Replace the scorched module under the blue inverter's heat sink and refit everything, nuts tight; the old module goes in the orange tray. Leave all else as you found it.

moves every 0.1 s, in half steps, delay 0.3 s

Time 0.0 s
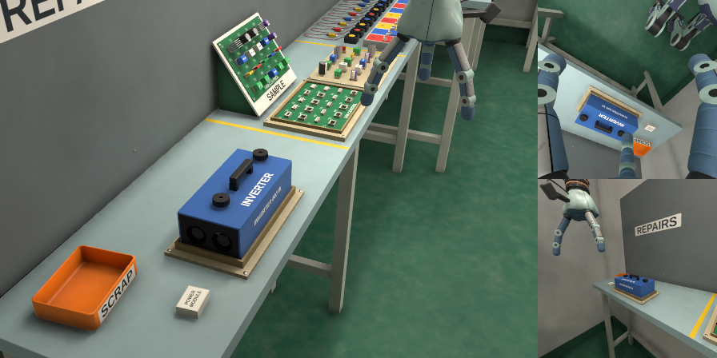C533 R554587446500600501469500405142t500418647i571541647m429541647e591512369

hold
B503498499
B509492497
B518484493
B527477490
B534471488
B537469487
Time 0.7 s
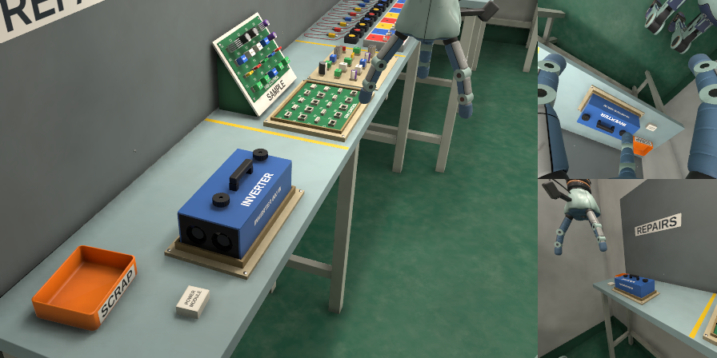C533 R553587449499600501468501405142t500418647i571541647m429541647e590512370

B538467487
B536469487
B532472488
B526478490
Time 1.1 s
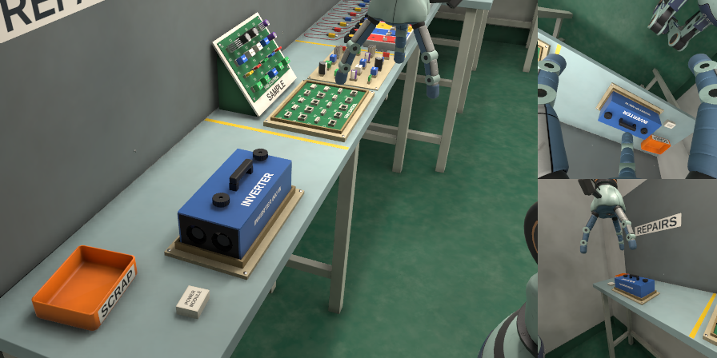C533 R546587468500600501465500406142t500418647i571541647m429541647e581512386

B518485493
B509492497
hold
hold
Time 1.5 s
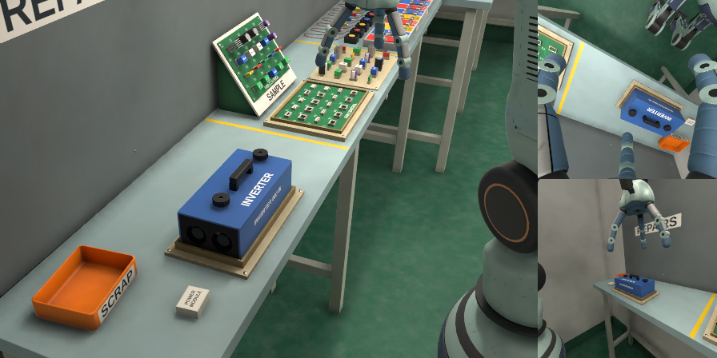C533 R540588485500600500462500408142t500418647i571541647m429541647e572512403

hold
hold
hold
hold
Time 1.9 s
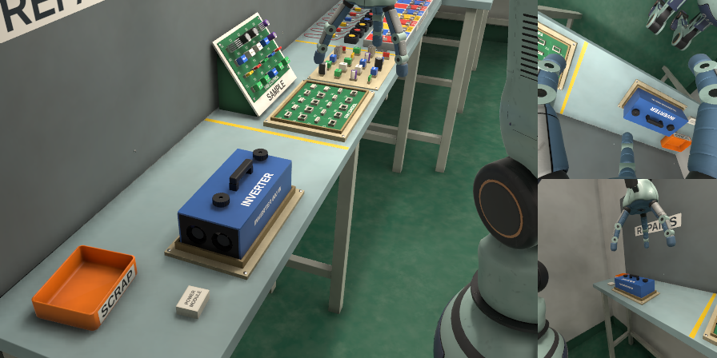C533 R540587486500600501461500408142t500418647i571541647m429541647e571512406

R499500499500502500500t500501500i499500500m501500500
R487506491500508500500t500512500i490494500m510494500
R473512479500516500500
R456520465500528500500t500511499i491495499m509495499
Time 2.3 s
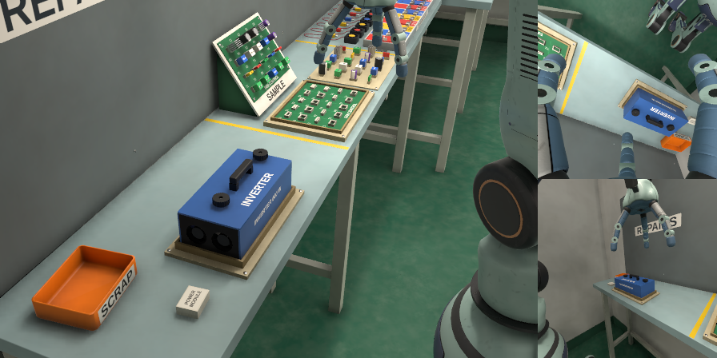C533 R540587486500600501461500408142t500418647i571541647m429541647e571512406

R440526453500540500500t500507499i491495499m509495499
R432530447500546500500t500506500i490495500m510495500
R428532443500550500500t500505500i490494500m510494500
R426532441500550503500t500506500i489494500m511494500
